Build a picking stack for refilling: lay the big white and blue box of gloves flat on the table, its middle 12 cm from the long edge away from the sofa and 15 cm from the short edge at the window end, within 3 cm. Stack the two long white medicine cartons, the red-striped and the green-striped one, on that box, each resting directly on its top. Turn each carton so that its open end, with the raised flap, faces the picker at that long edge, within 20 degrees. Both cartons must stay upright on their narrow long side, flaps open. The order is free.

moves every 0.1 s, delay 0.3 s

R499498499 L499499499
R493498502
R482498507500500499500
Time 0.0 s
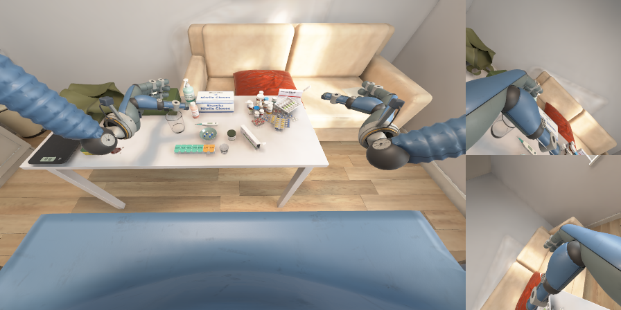C554 R608590390467516593594500533153t526483696i537667699m507668700r478668694e661507289 L437597397578523558559503419154t526517696i537333699m507332700r478331694e371490315

R467499514499500498500
R453500521498499496500
R443500526497498495500
R438499528497497493500
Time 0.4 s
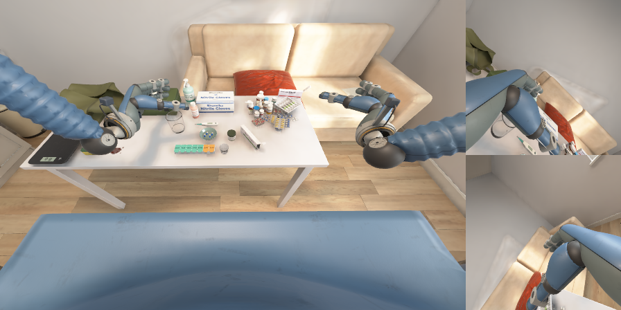C554 R603590392467516593594500533153t526483696i537667698m507668700r478668694e657507294 L437597397578523558559503419154t526517696i537333699m507332700r478331694e371490315

R437499528496497492500
R436500527495496490500
R437500528494495489500
R437501528494495488500
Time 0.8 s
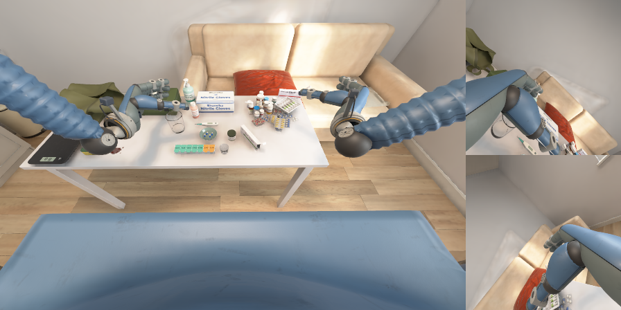C554 R584591402467522592594494535153t526483696i537667698m507668700r478668694e641506312 L437597397578523558559503419154t526517696i537333699m507332700r478331694e371490315

R438500529493494488500 L500498499
R438501528493493488500
R438501529492493487500
R439502529492492486500
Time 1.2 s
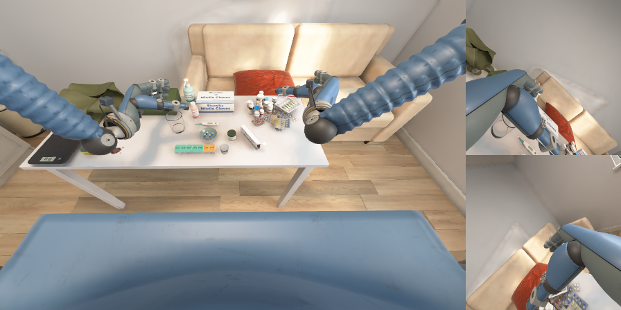C554 R562593412467533589591484539153t526483696i537667698m507668700r478668694e621502325 L437597396578523558559503420154t526517696i537333699m507332700r478331694e371490315

R439503529492492486500
R440503529492491486500
R440504529491490485500
R440504529491489485500
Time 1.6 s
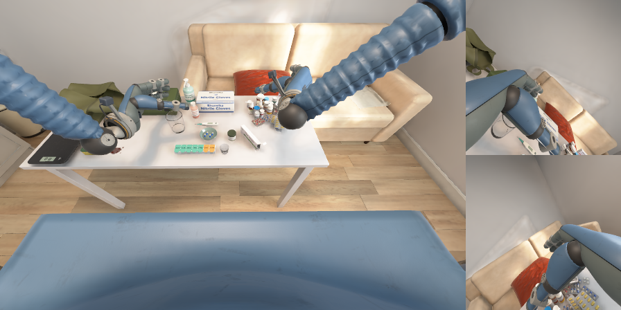C554 R541595422467546582584475548153t526483696i537667698m507668700r478668694e603498331 L438597396578523558559503420154t526517696i537333699m507332700r478331694e371490314

R441505529490488485500
R441506529490487485500
R442507530490486485500
R443508530490485485500
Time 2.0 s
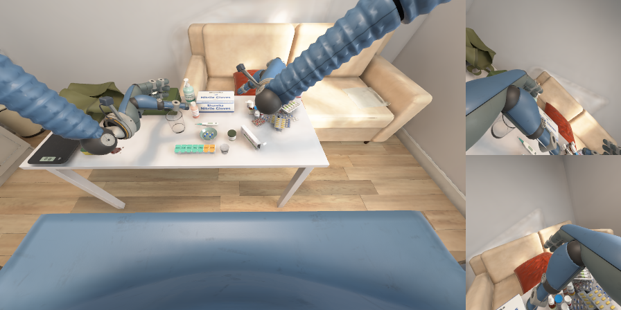C554 R520599431467560572572467561153t526483696i537667698m507668700r478668694e586494333 L438597396578523558559503419154t526517696i537333699m507332700r478331694e372490314

R446510529490484486500
R448511528490483487500
R453513526490483487500e467514505
R456514525491483488500
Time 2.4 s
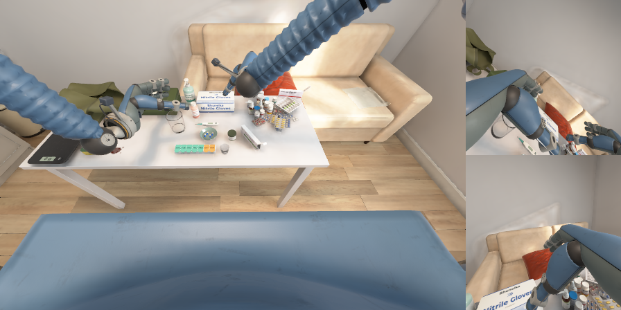C554 R499604441468575558554465576153t526483696i537667698m507668700r478668694e571493334 L438597396578523558559503420154t526517696i537333699m507332700r478331694e372490314

R461517523491482489500
R465520521491482490500
R472522518491482491500
R478523515492483493500
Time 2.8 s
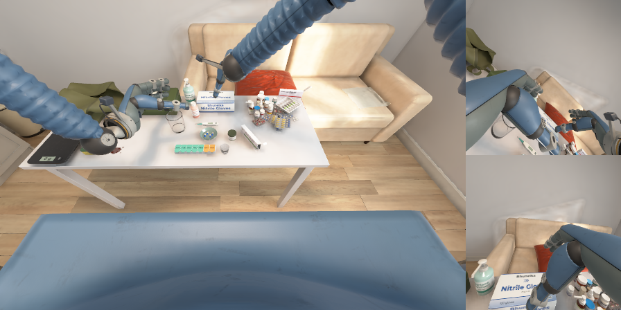C554 R483611449470587539532470590153t526483696i537667698m507668700r478668694e560496335 L438597396578523558559503420154t526517696i537333699m507332700r478331694e372490314

R487522511493485494500
R494518507495488496500
R499510505498492498500
hold
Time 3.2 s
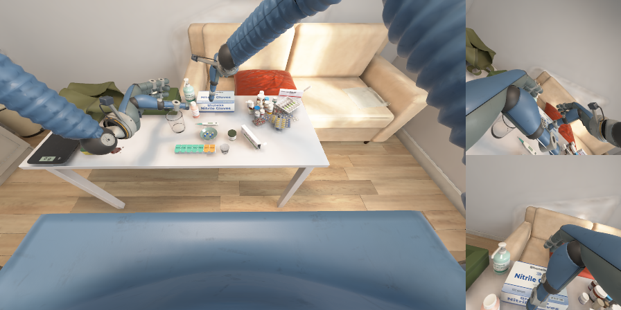C554 R473620453472594521509481598153t526483696i537667698m507668700r478668694e550503336 L438597396578523558559503420154t526517696i537333699m507332700r478331694e372489314

R504499502
hold
hold
hold
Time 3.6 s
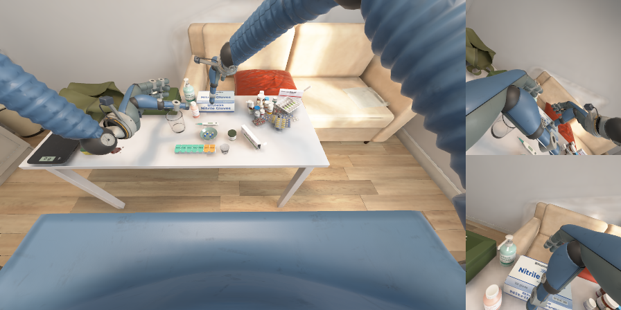C554 R472623454472595516501484599153t526483696i537667698m507668700r478669694e548506336 L438597396578523558559503419154t526517696i537333699m507332700r478331694e372489314

hold
R503500498t500501500i500499500m500499500r500499500
R503510497t500505501i500496501m500495500r500495500
R503522497501500499500i500494501
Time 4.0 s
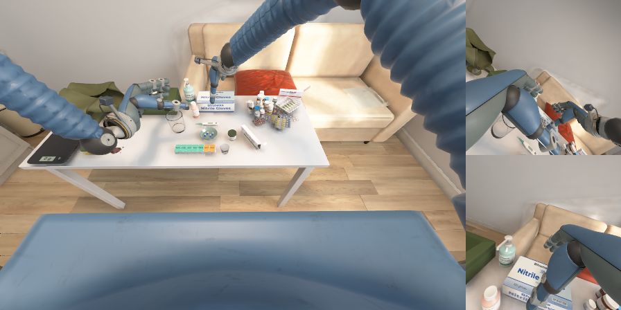C554 R472624455472595517502483599153t526483696i537667698m507668700r478669694e548506337 L438597396578523558559503419154t526517696i537333699m507332700r478331694e372490314

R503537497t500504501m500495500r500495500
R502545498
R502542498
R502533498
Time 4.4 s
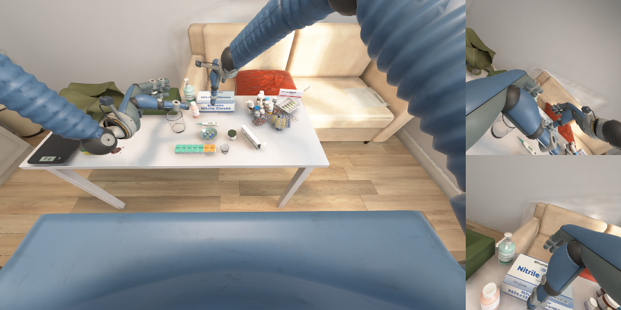C554 R473630454473595517501483599148t527488697i537661700m507663700r478663694e547510338 L438597396578523558559503419154t526517696i537333699m507332700r478331694e372490314

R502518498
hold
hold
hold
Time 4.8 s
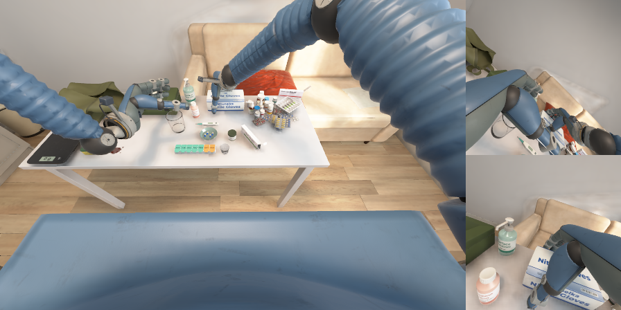C554 R473643454473595517501482598147t527489698i537661699m507661699r478662694e548520340 L438597396578523558559503419154t526517696i537333699m507332700r478331694e372489314

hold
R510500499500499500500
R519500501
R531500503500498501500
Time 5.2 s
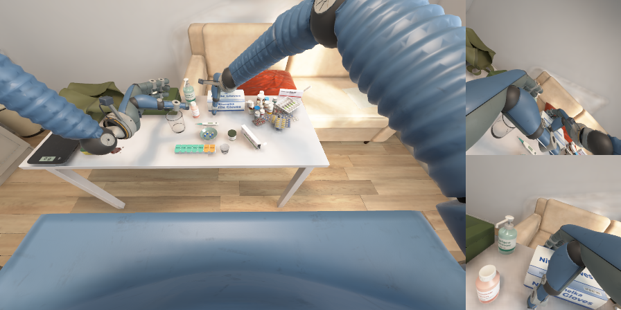C554 R473643454473595517501482598146t527489698i537661699m507661699r478662694e548521341 L438597396578523558559503419154t526517696i537333699m507332700r478331694e372490314

R535499504499498501500
R534500504499498501500
R527500503
R516500500
